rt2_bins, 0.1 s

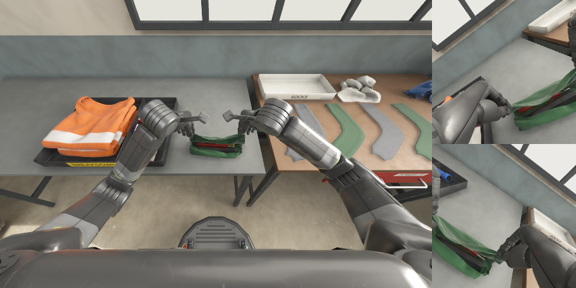R 451 -99 127, 3 11 -99, 100 0 3, 0, tips 13 48 123, 22 49 125, 5 53 126, -13 47 122, -28 49 109. L 450 100 122, 3 -11 -99, -100 -1 -3, 0, tips 16 -45 125, 22 -55 127, 4 -44 124, -13 -47 121, -28 -49 109. Base. Head 0 52. Camera 90 0 562, 58 0 -82, 0 -100 0

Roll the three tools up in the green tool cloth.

0 133 128 130 128 128 128 255 128 128 128 128 128 128 128 128 128 128 128 128 128 128 128 133 129 129 128 128 128 255 128 128 128 128 128 128 128 128 128 128 128 128 128 128 128 128 128 128 128 128
